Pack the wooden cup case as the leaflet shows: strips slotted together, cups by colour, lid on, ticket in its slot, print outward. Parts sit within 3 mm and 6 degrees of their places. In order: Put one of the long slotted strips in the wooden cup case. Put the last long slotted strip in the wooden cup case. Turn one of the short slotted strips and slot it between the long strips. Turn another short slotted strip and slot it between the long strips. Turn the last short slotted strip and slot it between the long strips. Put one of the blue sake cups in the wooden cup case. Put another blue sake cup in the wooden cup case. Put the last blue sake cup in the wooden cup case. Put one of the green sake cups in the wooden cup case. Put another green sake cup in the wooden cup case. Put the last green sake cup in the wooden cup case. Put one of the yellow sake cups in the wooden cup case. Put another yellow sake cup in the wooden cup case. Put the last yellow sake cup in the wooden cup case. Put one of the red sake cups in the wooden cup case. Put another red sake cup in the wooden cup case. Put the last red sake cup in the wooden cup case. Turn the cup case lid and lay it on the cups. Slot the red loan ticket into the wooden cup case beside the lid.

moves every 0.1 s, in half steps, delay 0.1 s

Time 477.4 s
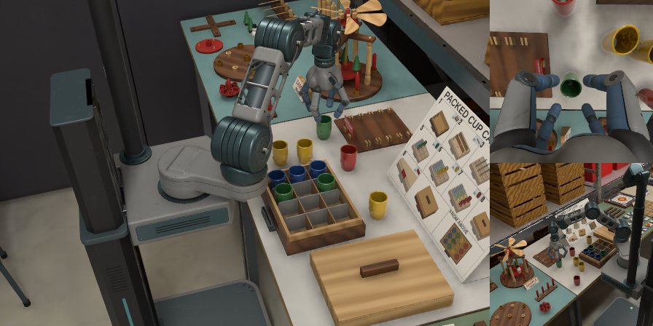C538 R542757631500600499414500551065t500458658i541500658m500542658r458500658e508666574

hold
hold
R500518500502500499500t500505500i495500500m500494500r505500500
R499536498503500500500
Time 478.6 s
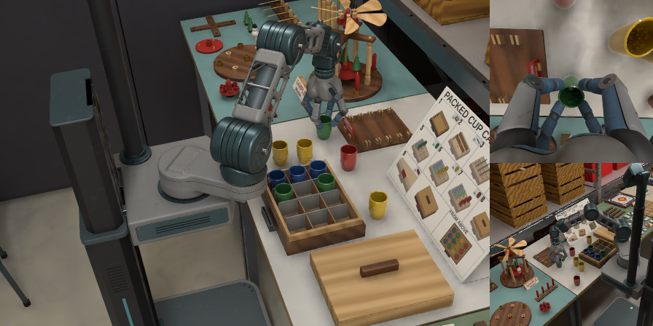C538 R542765631500600501414499551045t500469658i530500658m500532658r469500658e509668575

R500448500t500507497i492500496m500487496r509500496
R497426497t500511496i487500494m500483494r515500494e489476481
R494414481i486500494r515500494e482470463
R489416457m500484494
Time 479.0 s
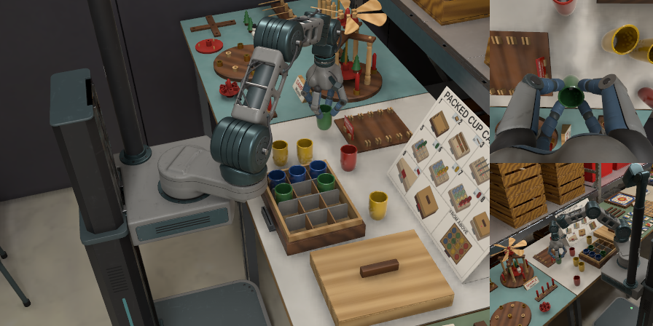C538 R542751630500600501414500551042t500470657i529500657m500530658r470500658e507663570

R481438429i487500495
R474466409
R470486397
R470494394
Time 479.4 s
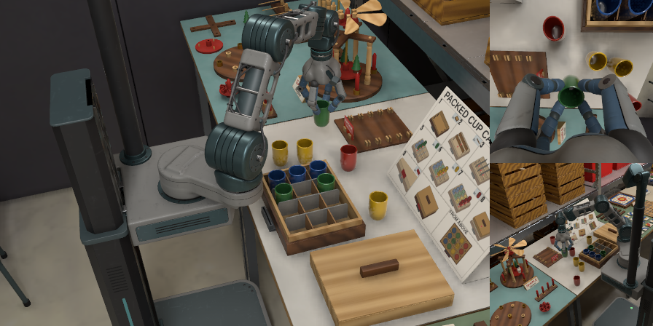C538 R536742610500600501414500551042t500470657i529500657m500530658r470500657e499654554

R470498394
R470500394
R470500394
R470498394
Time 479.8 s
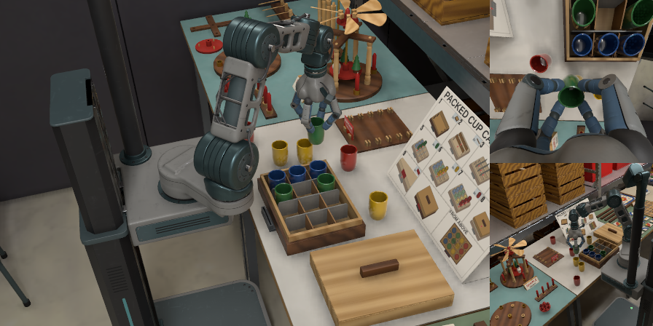C538 R531742590500600501414500551042t500470657i529500657m500530658r470500657e490648537

R471498393
R471500396497500500500
R472502397
R472504403
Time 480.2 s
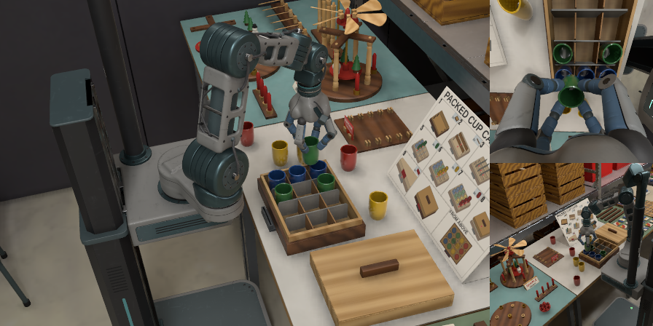C538 R524743568501600501414500551042t500470657i529500657m500530658r470500657e479644523

R478508419
R485510442
R492508470
hold
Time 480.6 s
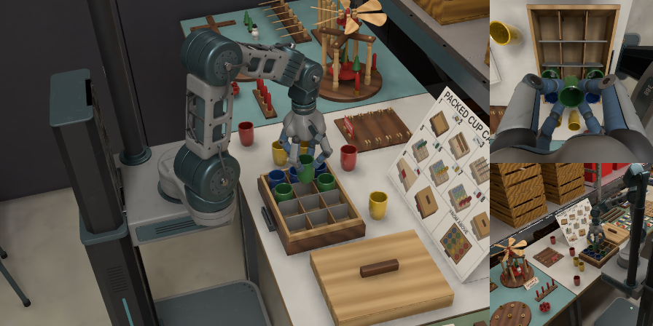C538 R521744555501600500414500551042t500470657i529500657m500530658r470500657e472643516

hold
R500498503498500501500
hold
R500500500
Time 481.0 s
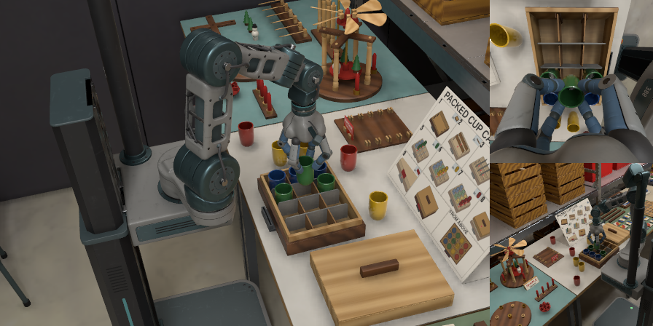C538 R521744555500600500414500551042t500470657i529500657m500530658r470500657e472643516

R499512498501502502500
R499536498503502503500
R502558499504500502500e521514519
R500574500
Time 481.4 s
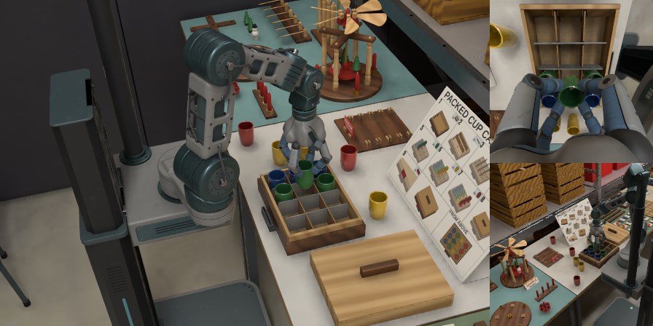C538 R521753555498600501414498551042t500470657i529500657m500530658r470500657e475644519

R499572498
R500558500500500500500
R501536502
R497514500
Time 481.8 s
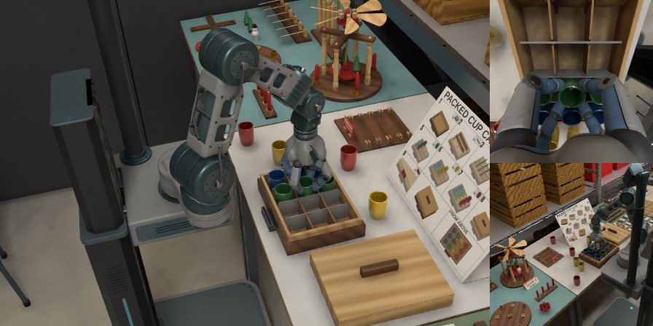C538 R521764555498600502414498551042t500470657i529500657m500530658r470500657e481647523

R500502500
hold
R500500500
Rt500507498i490500496m499488496r511500496
Rt500502500i497500499m500496499r504500499
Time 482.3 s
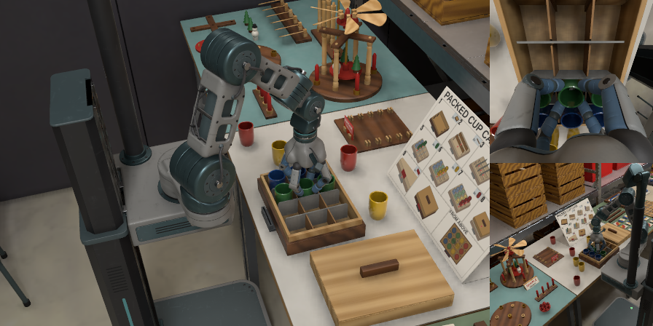C538 R521764555499600502414498551042t500470657i529500657m500530658r470500657e481647523

R500498500t500499500i501500500m500501500r499500500
Rt500497500i503500500m500503500r497500500
R502496499t500495500i505500500m500505500r495500500
R504476499t500489499i512500499m500512499r489500499
R513456497t500492500i509500500m500509499r491500500
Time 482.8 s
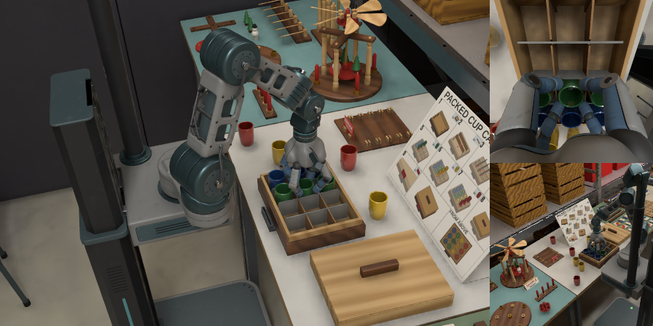C538 R521762555498600502414498551054t500463657i535500657m500536658r464500658e480647523

R542448488m500506499r494500500
R571454476m500501500
R595470469
R602486468499500498500
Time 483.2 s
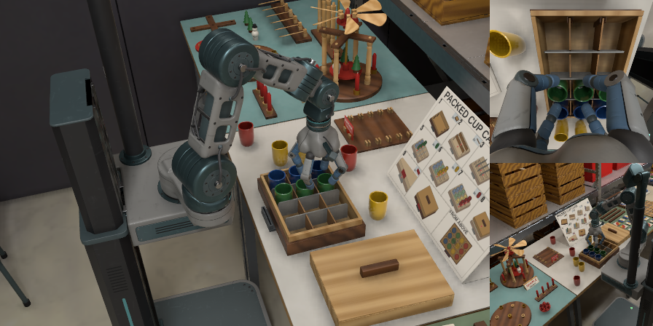C538 R534752551498600502414498551065t500458657i541500657m500542658r459500658e483646520

R605496465
R606500467497500497500
R605506465e566536504
R597514469e565538502
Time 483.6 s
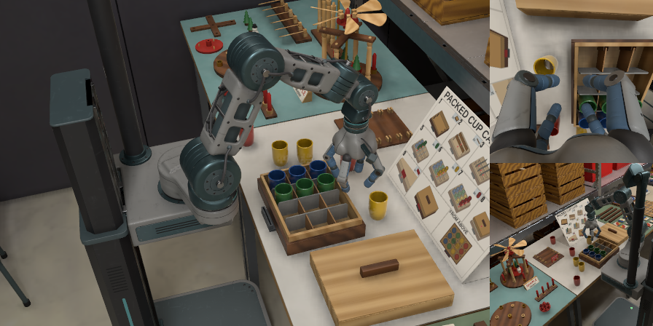C538 R556752544499600501414499551064t500458657i541500657m500542658r459500658e497652522

R573524474
R548530485499500498500
R522522495
hold
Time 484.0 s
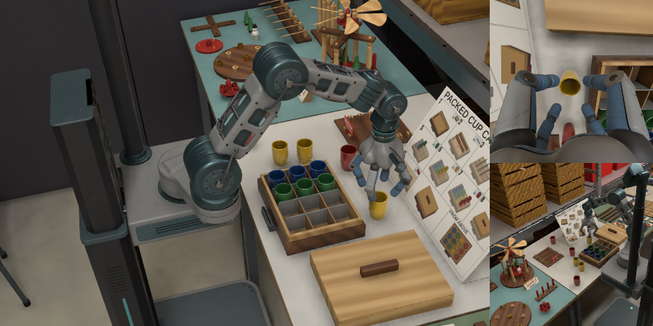C538 R567757540499600500414499551064t500458657i541500657m500542658r459500658e507657522

hold
hold
R500518503500500497500t500505500i495500500m500494500r505500500
R500536503
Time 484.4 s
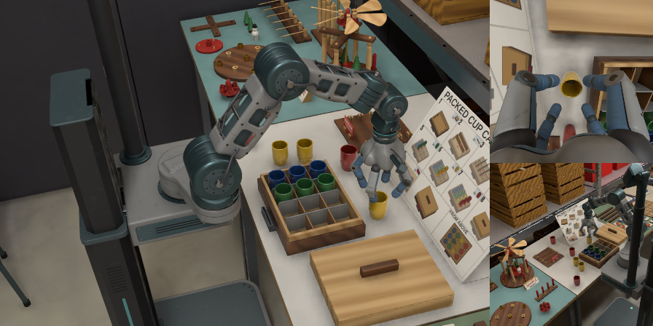C538 R567758540500600500414500551063t500459657i540500657m500541658r459500658e507657522

R498542501t500505500r505500500
R500534500t500505500i495500500m500494500r505500500
R500520500t500505500i495500500m500495500r505500500
Rt500505500m500495500r505500500
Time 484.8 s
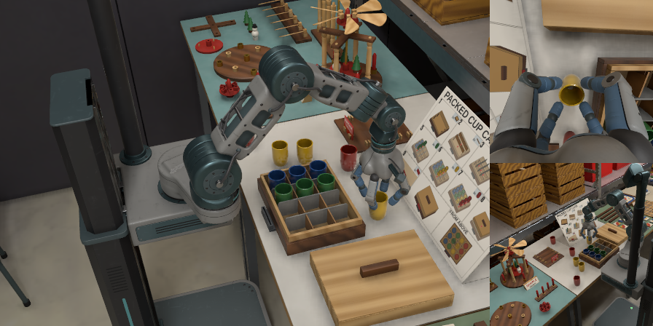C538 R567766540500600500414500551048t500466657i534500657m500533658r466500658e510660523

Rt500505500i495500500m500494500r505500500
R500496500t500505500i495500500m500495500r505500500
R500488500t500501499i499500499m500498499r502500499
R500474500t500504498i494500497m500493497r507500497
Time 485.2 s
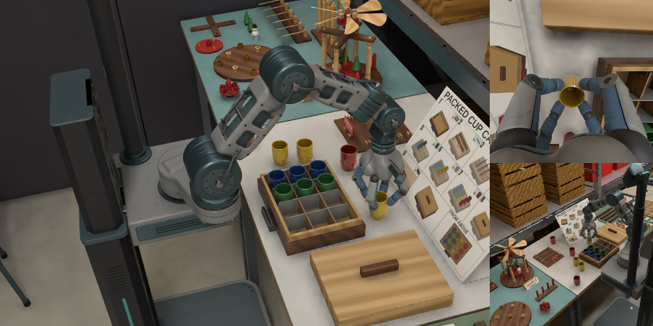C538 R567765540501600500414500551043t500470658i532500658m500531658r468500658e509660523

R500448500t500507497i488500495m500487495r512500495
R494426500t500509497i485500495m500485494r515500494
R477414498i486500495r514500495
R453416498
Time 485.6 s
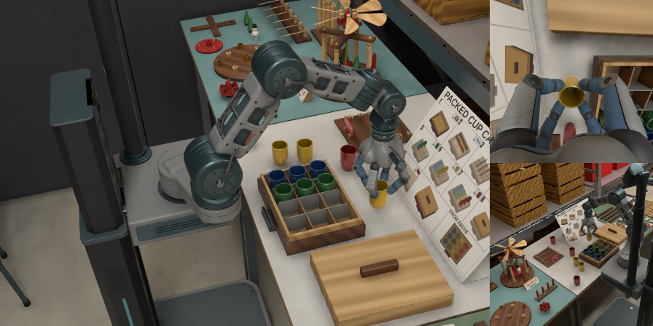C538 R565751540501600500414501551040t500470657i531500657m500530657r470500657e503654521

R424440497
R403466494
R391486493
R388494493
